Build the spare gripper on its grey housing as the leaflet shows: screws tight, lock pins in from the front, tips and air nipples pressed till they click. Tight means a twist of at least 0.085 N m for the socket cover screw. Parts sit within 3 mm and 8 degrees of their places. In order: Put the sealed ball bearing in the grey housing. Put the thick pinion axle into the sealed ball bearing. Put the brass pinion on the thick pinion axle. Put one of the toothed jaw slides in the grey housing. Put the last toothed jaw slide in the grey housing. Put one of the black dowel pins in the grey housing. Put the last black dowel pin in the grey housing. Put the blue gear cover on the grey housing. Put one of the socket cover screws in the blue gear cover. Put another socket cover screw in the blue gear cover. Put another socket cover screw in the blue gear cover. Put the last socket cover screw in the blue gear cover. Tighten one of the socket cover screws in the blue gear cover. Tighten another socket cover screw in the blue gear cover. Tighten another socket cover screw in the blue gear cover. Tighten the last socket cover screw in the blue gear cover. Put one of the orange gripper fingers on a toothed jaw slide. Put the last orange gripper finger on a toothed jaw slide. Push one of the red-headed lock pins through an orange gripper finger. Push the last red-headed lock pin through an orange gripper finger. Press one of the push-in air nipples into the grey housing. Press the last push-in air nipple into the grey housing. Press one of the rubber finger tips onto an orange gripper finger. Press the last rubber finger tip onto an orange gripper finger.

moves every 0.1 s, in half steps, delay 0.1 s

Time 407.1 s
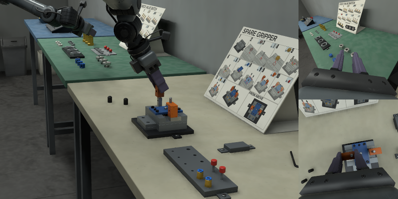C516 R505587572547587516533500405038e451494496 L430567749531538587584532456029e334523739

R502506500e500508498
R500506498e500508498
R500506500
R500506500
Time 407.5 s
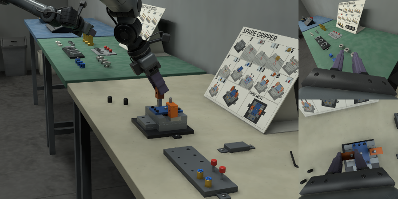C516 R505588572548586517533500405038e451496496 L430567749531538587584532456029e334523739

R500504500
R500504500
hold
hold
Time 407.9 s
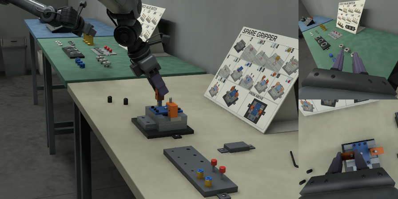C516 R505589572548586517533500405038e451497496 L430567749531538587584532456029e334523739

hold
R500508500
R500514500
R500518498
R502518498
